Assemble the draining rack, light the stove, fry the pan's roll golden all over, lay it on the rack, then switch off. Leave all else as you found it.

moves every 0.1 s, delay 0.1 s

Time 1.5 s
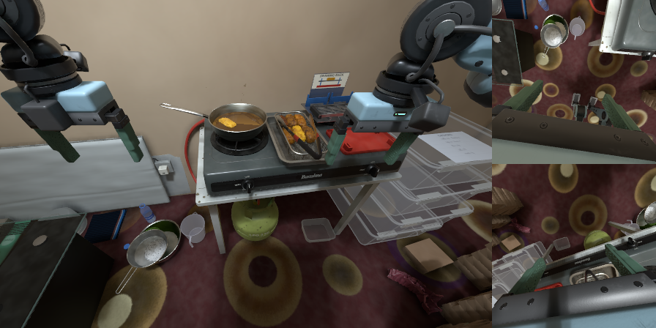C543 R557561317499600500400499499110e617520271 L435556311500600499600500501110e379518262 E500543

hold
R500497500e500503501 L500497500e500502501
R500490499e499506503 L500491499e500507504
R500483499501500500500e497504503 L500483499e502504505
R499477499e496497502 L500477499e505498503
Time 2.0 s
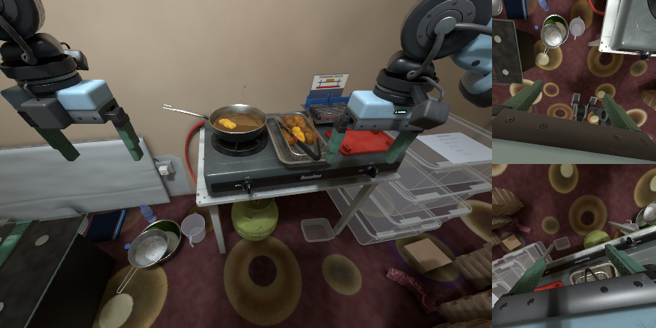C543 R558560318499600501400499499110e617525273 L435556313500600499600500501110e379524265 E500543

R499473499e494493502 L500473499501500500500e506494503
R500474500e494490501 L500475500e506491502
R500480501e495488499 L500479500e505489501
R500481501e496486498 L500480500e505487500
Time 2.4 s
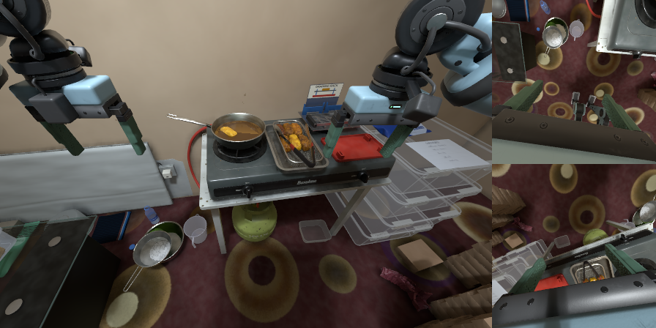C543 R557560322499600501400499499110e614532277 L435556316500600500600500501110e382531270 E500543

R500480500e496485498 L500480500e505486500
R500480500e496486499 L500481501e505487500
R500483500e496489499 L500484501499500500500e505489500
R500483501e495489499 L500483501e505488500
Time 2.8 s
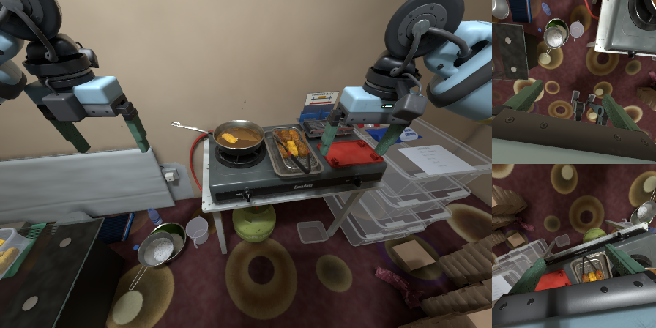C543 R557562325499600501400499499110e613536280 L435557320500600500600500501110e384535273 E500543

R500485501e495488499 L500484500e503485498
R500490500499500500500e496492499 L500490500e501486497
R500497501e498500500 L500498501
Re499503501
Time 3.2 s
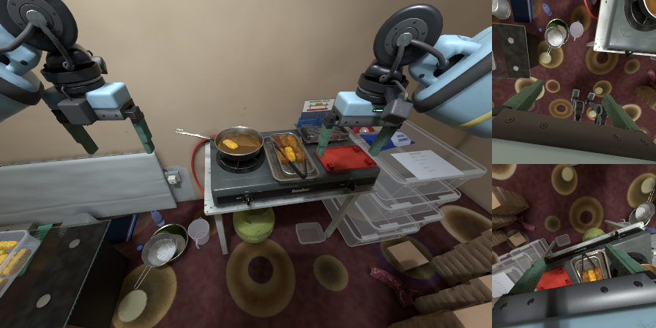C543 R557565328499600500400499499110e611541282 L435561323500600500600500501110e385538275 E500543

hold
L500497499500500500500
hold
hold
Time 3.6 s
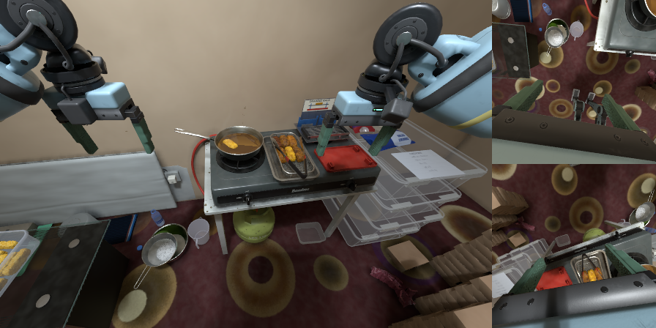C543 R557565328499600500400499499110e611540282 L434560322500600499600500501110e385538275 E500543

R499500500500500501500
R497501499500501502500
R494502498499503504500
R490503497498505506500
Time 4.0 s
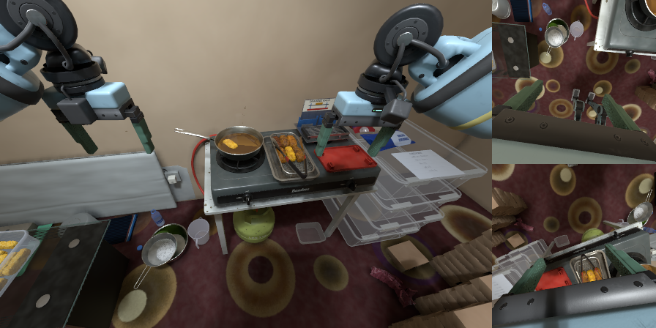C543 R556565328496600499400496501110e611541282 L434560322500600499600500501110e385538275 E500543

R487504496497506508500e501501499
R485505494496507509500e504499497
R482504493495509511500e504502497 L500500500
R480504492493511513500e503506498
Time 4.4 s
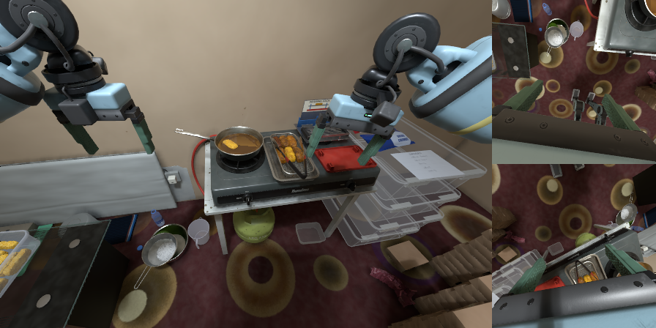C543 R549568326482598495402483513110e612543281 L435560322500600499600500501110e385538275 E500543

R477502491491513515500e504506497
R474500490489515516500e504506497
R472497489487517517500e504506497
R472494489484519518500e505506496
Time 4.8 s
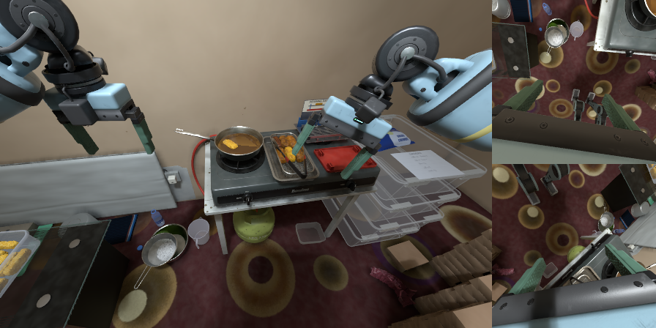C543 R538568321457589486414465539110e614545280 L435560322500600499600500501110e385538275 E500543

R472490490481520518500e506507495
R471486490477521519500e506507495
R472481492474522520500e506507495
R474477496470524520500e506509494
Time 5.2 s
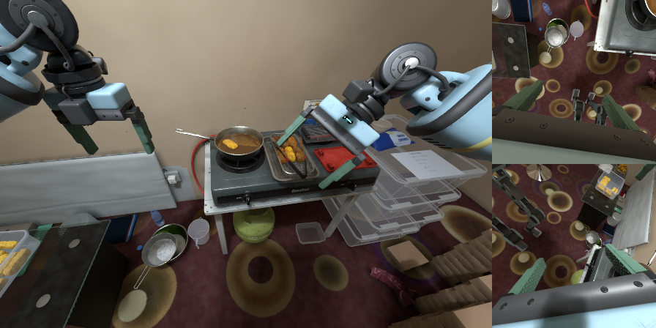C543 R525561317429566478443465575110e617548278 L435560322500600499600500501110e385538275 E500543

R477473499466524520500e507508493
R481467503463524520500e507508493
R486461509459523521500e507508493
R492456516457522523500e506509493
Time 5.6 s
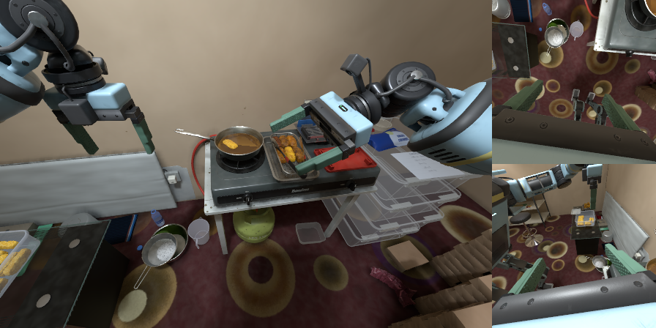C543 R517547319406528481482505598110e619551275 L435560322500600499600500501110e385538275 E500543

R498454522455520524500e507507492
R506451527454518525500e507505492
R513452531453516525500e507505492
R520456534453514526500e507505492
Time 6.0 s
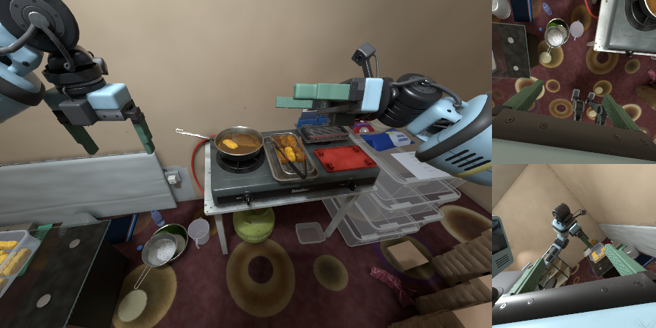C543 R519526330401486504494565576110e622554272 L435560322500600499600500501110e385538275 E500543

R526462537453512527500e507504492
R530470538453510528500e506504493
R533480539453508528500e506504493
R535489538453506528500
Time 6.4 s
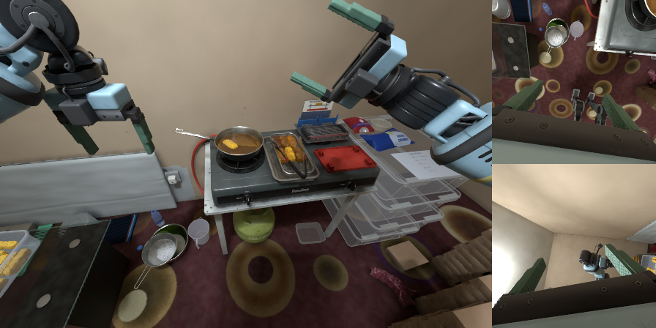C543 R532513347416463539467593517110e625555269 L434560322500600499600500501110e385538275 E500543

R535499536453505529500
R534508532454504529500
R532516528454503529500
R529521523455503528500
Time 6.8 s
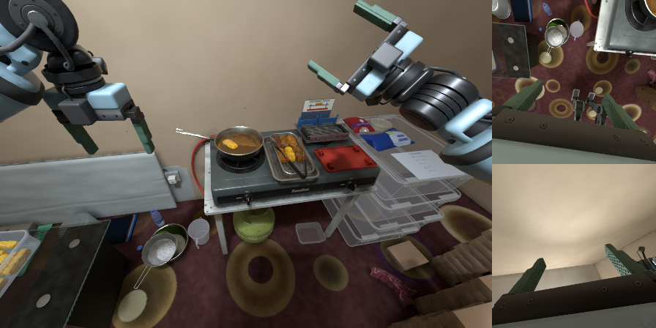C543 R547516361435469569431561462110e628556265 L435560322500600499600500501110e385538275 E500543

R525527517457502526500
R521530511459502526500
R516532506461503524500
R512534501463502522500e503504495
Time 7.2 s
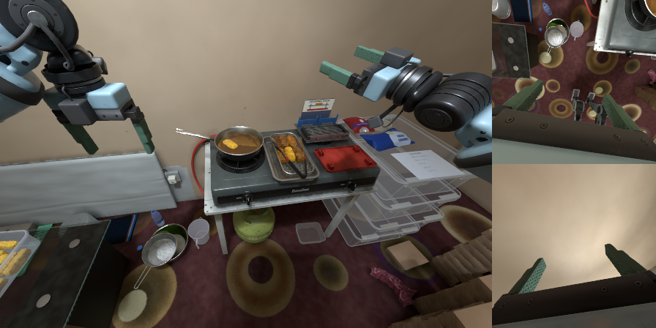C543 R556529366445495583417498444110e630556262 L435560322500600499600500501110e385538275 E500543

R510533496464502521500e503503495
R508531491466502520500
R505529488469502518500
R503527486471502515500
